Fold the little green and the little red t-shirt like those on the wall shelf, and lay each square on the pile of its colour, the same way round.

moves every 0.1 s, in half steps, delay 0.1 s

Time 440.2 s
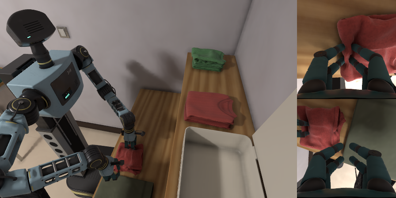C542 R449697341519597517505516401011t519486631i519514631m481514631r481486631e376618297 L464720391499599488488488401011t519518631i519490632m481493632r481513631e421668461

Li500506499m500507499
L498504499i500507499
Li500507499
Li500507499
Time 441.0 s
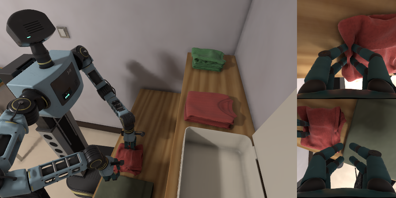C542 R449697341519597517505516401011t519486631i519514631m481514631r481486631e376618297 L464720390499599488488488401002t519516630i519498631m481497632r481514631e421668460

L499474502t500476488
L499466502i500534471
L499464502
L499468502
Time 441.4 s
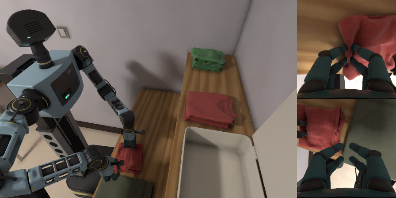C542 R449697341519597517505516401011t519486631i519514631m481514631r481486631e376618296 L464715390499599488488488401002t519516629i519498631m481497632r481514631e422668460

L497476501
L497486501
hold
hold
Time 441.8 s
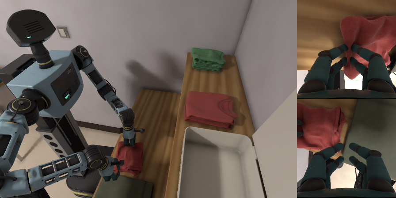C542 R449697341519597517505516401011t519486631i519514631m481514631r481486631e376618296 L464712390499599488488488401002t519516629i519498631m481497632r481514631e422667460

hold
L499498502
R498492504e503492499 L499492502e508490501
R498482504e503482499 L499482502e508480501
R499468502e503468499 L498470504e506466501
R497458501e502456501 L498458504e503454499
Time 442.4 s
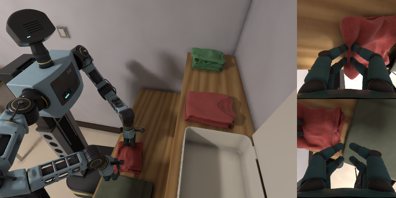C542 R449695341519597517505516401011t519486631i519514631m481514631r481486631e376616296 L464710390499599488488488401002t519516629i519498631m481497632r481514631e423665461

R497444501e500446500 L498444504e501446498
R497434501e500442500 L497432503e503442497
R498432504e500442500 L497432501e503442497
R498436504e500444500 L499438502e503442497
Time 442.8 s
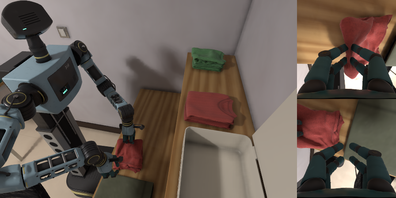C542 R449686341519597517505516401011t519486631i519514631m481514631r481486631e376606296 L464701390499599488488488401002t519516629i519498631m481497632r481514631e423656461

R498442504e502446501 L499444502e502444496
R499444502e502446501 L498444504e502444496
R499444502e502446501 L498442504e502444496
R499446502e502446501 L498446504e501444498
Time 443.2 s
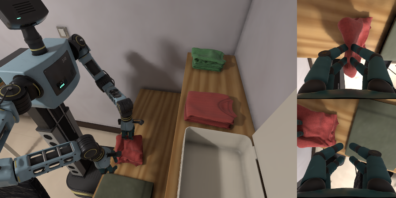C542 R449676341519597517505516401011t519486631i519514631m481514631r481486631e376597296 L464691390499599488488488401002t519515629i519498631m481497632r481514631e423647461

R497446503e502446501 L498446504e502444496
R497446503e502446501 L499446502e502444496
R498444504e502446501 L497444501e502444496
R499446502e502448501 L497446501e502444496
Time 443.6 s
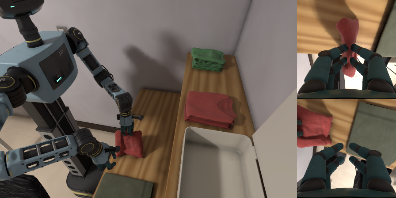C542 R449667341519597517505516401011t519486631i519514631m481514631r481486631e376588296 L464682390499599488488488401002t519515629i519498631m481497632r481514631e423637460

R499444502e502448501 L497444503e501444498
R497442501e502446501 L498442504e503442499
R497442503e502444501 L498442504e503442499
R497444503e502444501 L498444504e503442497
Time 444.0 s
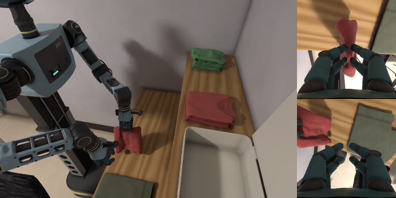C542 R449658341519597517505516401011t519486631i519514631m481514631r481486631e376579296 L464673390499599488488488401002t519515629i519498631m481497632r481514631e423628461

R498448504e504446500 L499448502e502444496
R499456502e506450501 L499456502e499446497
R499468502e506462501 L499468502e499458497
hold
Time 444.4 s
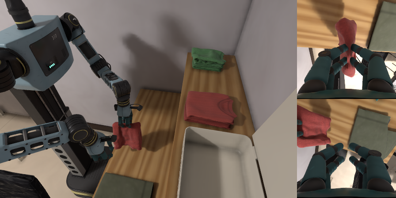C542 R449650341519597517505516401011t519486631i519514631m481514631r481486631e376570296 L464664390499599488488488401002t519515629i519498631m481497632r481514631e423619461

hold
hold
hold
L497498503
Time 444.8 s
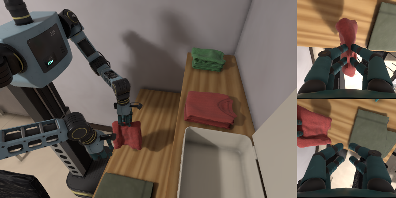C542 R449649341519597517505516401011t519486631i519514631m481514631r481486631e376569296 L464663390499599488488488401001t519515629i519498631m481497632r481514631e423618461

R499498506 L498498506
R500498509 L499498508500498500500 B500499498
R505498513500498500500 L501498513 B500499495
R508498517500496500500 L503498519500496500500 B500498492
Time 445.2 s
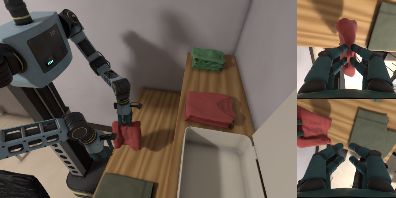C542 R449649341519597517505516401011t519486631i519514631m481514631r481486631e376569296 L464663390499599488488488401001t519515629i519498631m481497632r481514631e423619460

R513498521 L505498524500496500500 B500497490
R517498527500494500500 L505498528500494500500 B500497488
R519498532500494500500 L506498535500494500500 B500497486
R523496538500492500500 L508498543500492500500 B500496484
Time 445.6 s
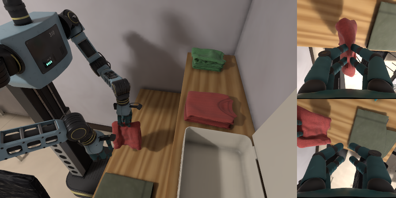C542 R449649340519597517505516401011t519486631i519514631m481514631r481486631e376571295 L463663389499599488487488401001t519515629i519498631m481497632r481514631e423620460

R525496543500492500500 L511498546500492500500 B501495483
R527498544500490500500 L512500549500490500500 B501495481
R529498548500490500500 L513498551500490500500 B500494480
R531498548501488498500 L513498556502488501500 B500494478
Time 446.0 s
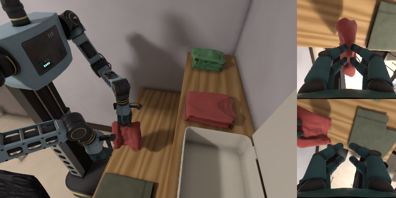C542 R449649340518597517504516401011t519486631i519514631m481514631r481486631e375573294 L464663389499599488487488402001t519515629i519498631m481497632r481514631e424622460

R532498553501488498500 L511498559502488501500e500508541 B500494477
R533498556501488498500 L513498560500488500500e501508544 B500494477
R534498556498488499500 L514500563500488500500 B500494477
R536498557498488499500 L514500563500488500500 B500494477
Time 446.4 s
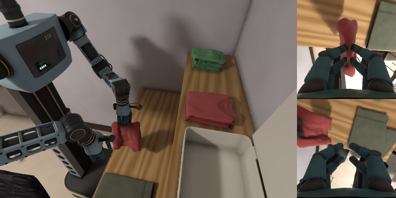C542 R448649339519597517504516401011t519486631i519514631m481514631r481486631e375575292 L463663389499599488487488402001t519515629i519498631m481497632r481514631e426624460

R537498555500488500500 L515500561502488501500 B500494476
R535498555500488500500 L513500560502488501500 B500493477
R533498554501488498500 L514498558500488500500 B501494478
R532498551501490498500 L512498558500490500500 B501494479
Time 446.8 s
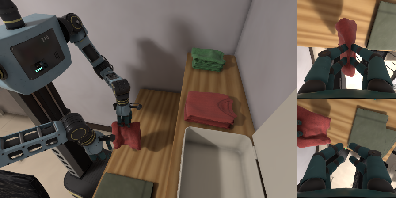C542 R449649339518597517504516401011t519486631i519514631m481514631r481486631e375577292 L463663389499599489487488401001t519515629i519498631m481497632r481514631e427625460

R530498550501490498500 L513498556500490500500 B500495479
R529498548500490500500e548502521 L513500551500490500500 B500495481
R525498543498490499500 L510500548500490500500 B500495482
R525498539498492499500 L510498543500492500500 B500495484
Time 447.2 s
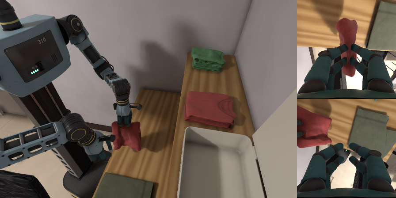C542 R449649340518597517504516401011t519486631i519514631m481514631r481486631e374578292 L463663389499599488487488402001t519515629i519498631m481497632r481514631e427626461

R521498533500492500500 L509500539502492501500 B500496486
R518498529501494498500 L508498532 B500497488
R515498526501494498500 L508500527500494500500e504498521 B500498490
R510498522 L505500524 B500498493
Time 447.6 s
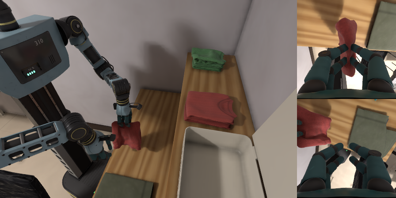C542 R449648340519597517505516401011t519486631i519514631m481514631r481486631e374579293 L463663389498599489487488401001t519515629i519498631m481497632r481514631e427626461

R506498516 L503498519 B500499495
R504498511
hold
hold
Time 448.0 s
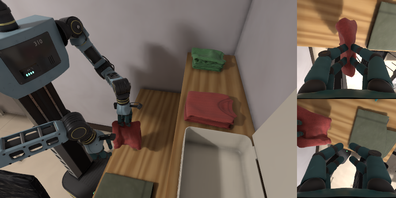C542 R449648341519597517505516401011t519486631i519514631m481514631r481486631e374579293 L464663390499599488488488402001t519515629i519498631m481497632r481514631e428626462

hold
hold
hold
hold
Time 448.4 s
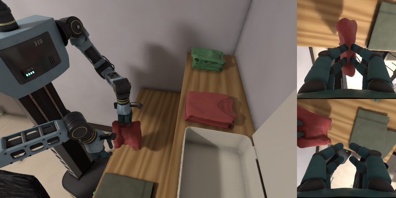C542 R449648341519597517505516401011t519486631i519514631m481514631r481486631e375579293 L464663390499599488488488401001t519515629i519498631m481497632r481514631e428626462

hold
hold
hold
hold
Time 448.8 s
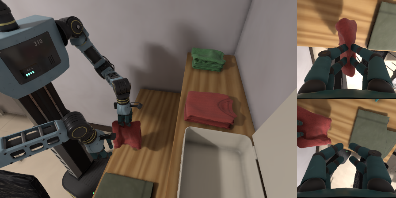C542 R449648341519597517505516401011t519486631i519514631m481514631r481486631e375579293 L464663390499599488488488401001t519515629i519498631m481497632r481514631e428626462

hold
hold
hold
hold
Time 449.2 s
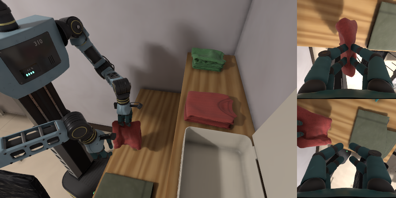C542 R449648341519597517505516401011t519486631i519514631m481514631r481486631e374579293 L464663390499599488488488401001t519515629i519498631m481497632r481514631e428626462

hold
hold
hold
hold
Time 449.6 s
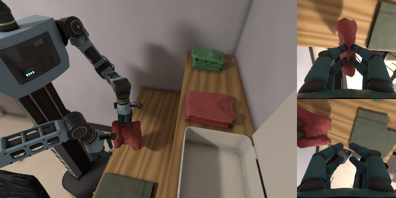C542 R449648341519597517505516401011t519486631i519514631m481514631r481486631e374579293 L464663390499599488488488401001t519515629i519498631m481497632r481514631e428626462

hold
hold
hold
hold
hold
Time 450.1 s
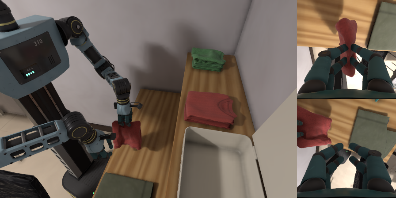C542 R449648341519597517505516401011t519486631i519514631m481514631r481486631e374579293 L464663390499599488488488401001t519515629i519498631m481497632r481514631e428626462

hold
L499496502499502497500
L501494503500502496500
L504488502500506491500
L506482501499508487500
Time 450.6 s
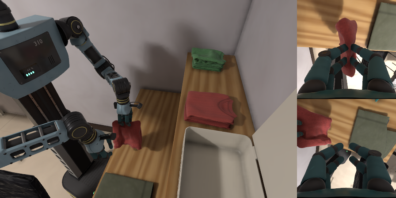C542 R449648341519597517505516401011t519486631i519514631m481514631r481486631e374579293 L464662390501599488486488402001t519515629i519498631m481497632r481514631e428626463

L511474500499512482500
L515470500500514480500
L517464501500516476500
L520460500499518471500
